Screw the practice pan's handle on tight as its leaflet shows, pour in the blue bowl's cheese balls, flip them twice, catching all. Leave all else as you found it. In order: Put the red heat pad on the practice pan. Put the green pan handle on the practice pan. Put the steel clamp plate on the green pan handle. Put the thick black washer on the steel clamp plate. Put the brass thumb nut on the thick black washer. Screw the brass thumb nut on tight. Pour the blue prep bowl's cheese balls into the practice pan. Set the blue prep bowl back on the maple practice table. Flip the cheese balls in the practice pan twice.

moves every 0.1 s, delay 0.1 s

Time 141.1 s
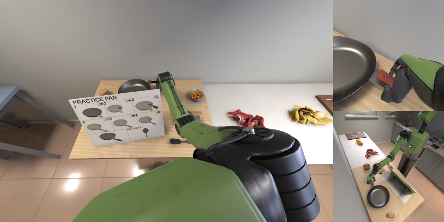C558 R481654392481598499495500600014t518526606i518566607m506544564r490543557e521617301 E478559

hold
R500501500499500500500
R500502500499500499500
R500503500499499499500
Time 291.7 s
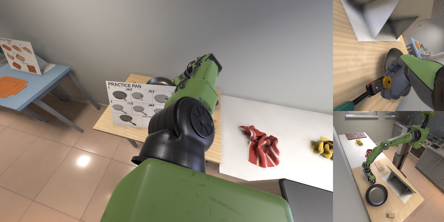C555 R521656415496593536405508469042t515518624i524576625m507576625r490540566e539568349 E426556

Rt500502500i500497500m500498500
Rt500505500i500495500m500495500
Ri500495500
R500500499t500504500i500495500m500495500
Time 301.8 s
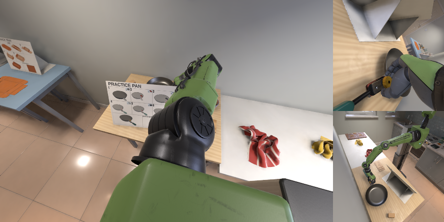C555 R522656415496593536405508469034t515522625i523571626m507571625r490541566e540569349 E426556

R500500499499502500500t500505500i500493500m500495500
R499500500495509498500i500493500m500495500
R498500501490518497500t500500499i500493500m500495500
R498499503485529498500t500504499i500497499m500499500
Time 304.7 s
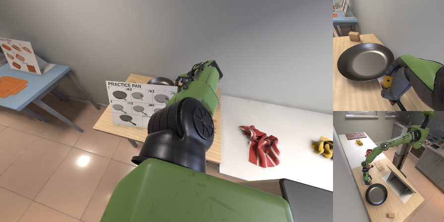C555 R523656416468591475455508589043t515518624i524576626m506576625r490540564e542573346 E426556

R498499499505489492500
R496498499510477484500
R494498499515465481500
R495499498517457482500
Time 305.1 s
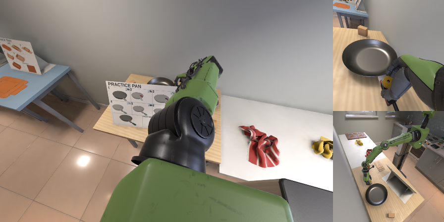C555 R523656416491598482432508573043t515518624i524576626m506576625r490540566e540568349 E426556

R497500497519453486500
R499500497519452490500
R500499495520451494500
R501500495521452497500
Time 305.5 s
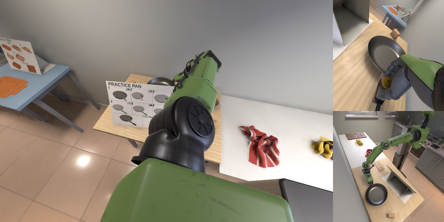C555 R523656416510599512402508516043t515518624i524576626m506576625r490540566e538566350 E426556

R502501495520458501500
R502501496518466503500
R502500498511480503500
R500499499505492501500
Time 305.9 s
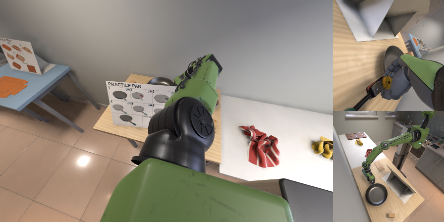C555 R523656415496593537405508471043t515518624i524576626m506576625r490540566e540569348 E426556

hold
hold
R501500499t500504500i500495499m500496500
R501499499t500505500i500494499
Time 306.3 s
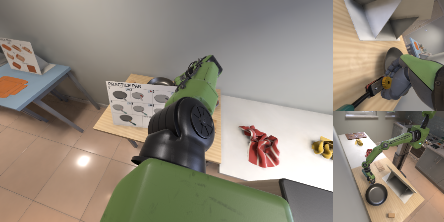C555 R523656415495592538405508469042t515518624i524575626m506575625r490540566e540569348 E426556

R501499499500500500500i500494500m500496500
R500499500499501500500t500504500i500496500m500496500
R499500501494509499500t500504500i500496500m500496500
R499499502489518497500i500495500m500496500
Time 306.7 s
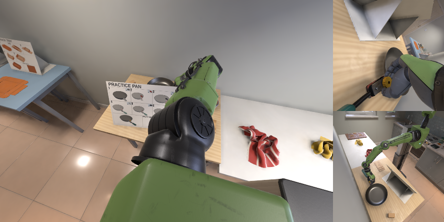C555 R523656415499594533403507477030t515524624i524568625m506569625r490540566e540569349 E426556

R498499503485528497500t500504500m500496500
R499499503483536499500t500499500i499501500m500496500
R500499504482540501500t501501500i499499500m501500500
R501499504483541503500t501505499i499497499m500499499
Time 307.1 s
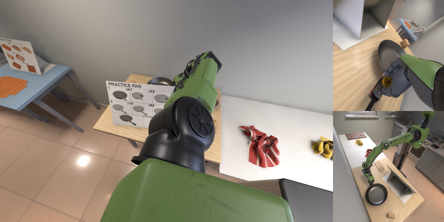C555 R524656416510599510402508519028t514524624i524568625m506567625r490540566e538566350 E426556

R502500504484541506500t501510498i499494499m500497499r500500497
R503500503484540508500t501509498
R504500502485539511500m500496499r500500497
R504501502485538514500r500500497
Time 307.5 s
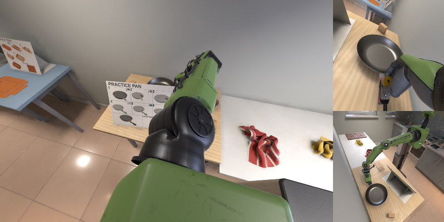C555 R524656416494598482431509572026t514527624i524567626m506568625r490541563e539567349 E426556

R505501501487533516500i499494498m500494498
R505501500490526516500t502506499i499495499m500495499r500500497
R503501500494515510500t502507498m500495498r500500497
Rt502509498i499494498
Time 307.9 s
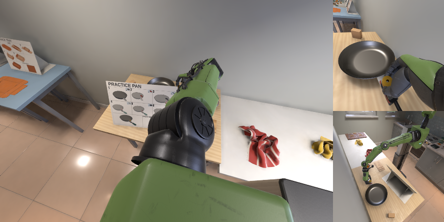C555 R524656416470592475455509589025t515526624i524567626m507567625r490541559e542573347 E426556

Rt501508498i499494498r500501497
Rt501506499i499495499m500497499
R501500500500500501500t501504499i500497499r500501499
Rt500502500i500499500m500499500r500500501
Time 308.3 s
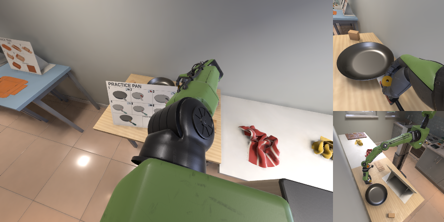C555 R524656416470592475455509589026t515526624i524566625m507567625r490542557e542573346 E426556

R500500500500500500500t500499500i500501500m500501500r500499502
R500499500t500498500i500502500m500502500
Rt500497500i500503500m500503500
Rt500496500i500504500m500504500
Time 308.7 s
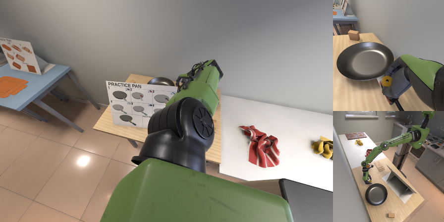C555 R524656416470592475455509589030t515524624i524569626m507569625r490541558e542573346 E426556

Rt500495500i500507500m500506500r500500503
Rt500495500r500500505
Rr500500506
hold
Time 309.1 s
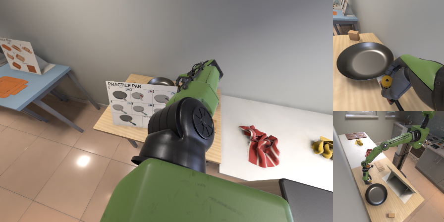C555 R524656416470592475455509589041t514519624i524576626m507575625r490540563e542573346 E426556

R499500500501498499500r500500503
R497499499505488493500
R495499499510476485500
R494499498514465482500
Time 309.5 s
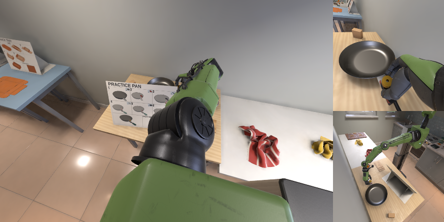C555 R524656416488597480437508577042t514518624i524576626m507575625r490540566e541570348 E426556

R494500497517458483500
R496500496519454487500
R498500496519451490500
R500500495520451494500
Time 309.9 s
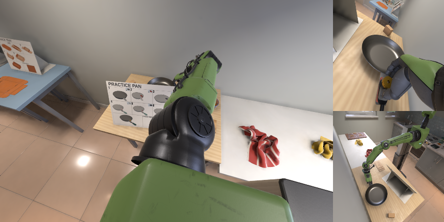C555 R523656416510599503406508532042t514518624i524576626m507575625r490540566e538566350 E426556

R501500495521453498500
R502501495520458501500
R502500496518466503500
R502500497511480502500
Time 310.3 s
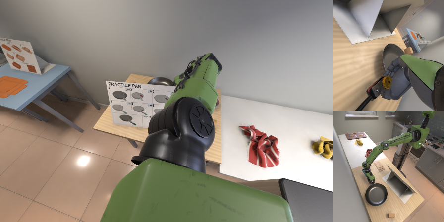C555 R523656415499594535403508475042t514518624i524576626m507575625r490540566e540569349 E426556

hold
R500500500501499500500
hold
hold
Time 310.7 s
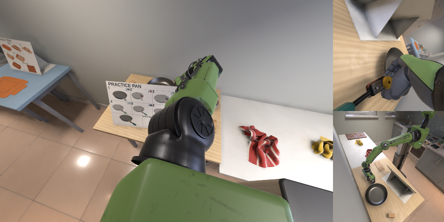C555 R523656415495592538405508469042t514518624i524576626m507575625r490540566e540570348 E426556

R500499499t501504501i500495500m500497501
Ri500494500m500496501
Rt500505500m500495500
R500500500500500500500t500505500i500494500m500494500
Rt500505500i500494500m500494500
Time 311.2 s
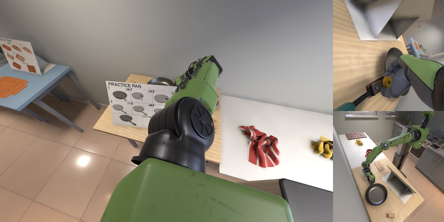C555 R523656415495592538405508469031t515523625i524569626m507570625r490540566e540570348 E426556

Rt500505500i500494500m500495500
Rt500499500i499494500m500494500
Rt500502499i499498499m500499499
Rt501508499i499497499m500497499r500500499
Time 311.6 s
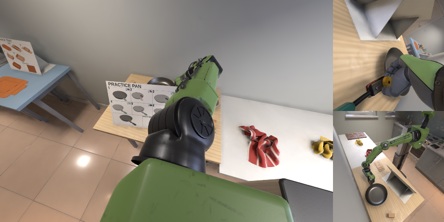C555 R523656415495592538405508469027t515523625i524565626m507565626r490540566e540570348 E426556

Rt501514497i499496498m500497498r500500497
Rt501515496i499494498m499495498
Rt501514497r500500497
R499499499499501500500i499493498m500494498r500500497
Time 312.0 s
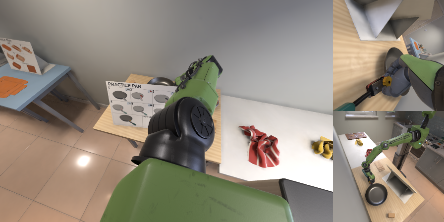C555 R523656415495592538405508469024t515526624i524566625m506565625r490540563e540570348 E426556

R498499501494509498500m500494498
R498499502489518497500r500500497
R498498503485528497500
R499498504483536499500t503513497r500501497
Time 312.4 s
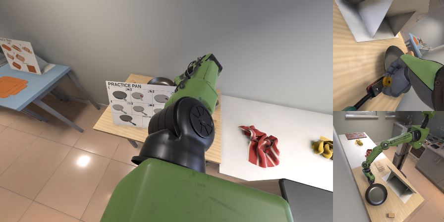C555 R523656415504596528401508485024t514526625i524565625m506565625r490541560e539567349 E426556

R500499504483540501500
R501499504483541503500
R502499503484541506500t502513497r500501498
R503499503485540508500
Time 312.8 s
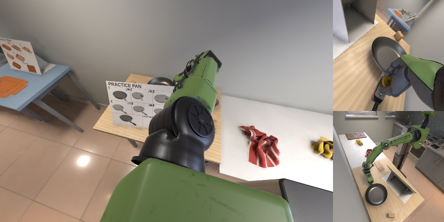C555 R524656415508600496411509545024t515526625i524566625m506565625r490542557e538566350 E426556

R504500503485540512500
R505500502485538514500
R505501501487533516500
R504501500490526515500
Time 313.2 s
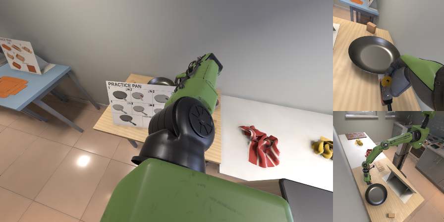C555 R524656416482596477444509582025t515526625i524566625m506565625r490542556e541570348 E426556

R502501500494515510500
R501500500498506504500
hold
hold
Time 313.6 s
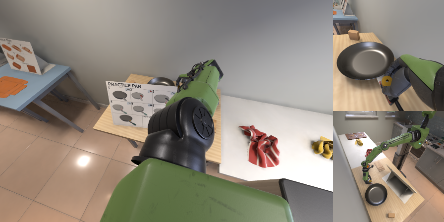C555 R524656416470592476455509589024t515526625i524566625m506565625r490542556e542573346 E426556

Rt501507498i499496499m500498499
Rt500501500i500501500m500500501
Rt500498500i500502500m500502500
Rt500497500i500503500m500503500
Rt500496500i500503500m500504499
Rt500493500i500507500m500508500r500499502
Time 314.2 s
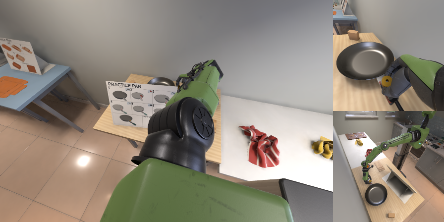C555 R524656416470592476455509589031t514523625i524569626m506568625r490542556e542573346 E426556

Ri500507500m500508500r500499505
Rt501497500r500499506
Rr500499506
Rr500499505
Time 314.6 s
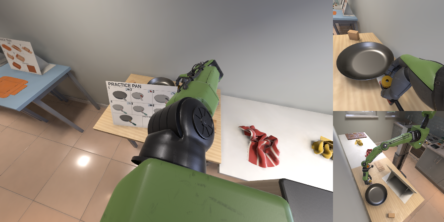C555 R524656416470592476455509589043t515518625i524576626m506576625r490541562e542573346 E426556

R498499499502494496500
R497499499507482489500r500500502
R495498498512470484500
R495499497516461482500
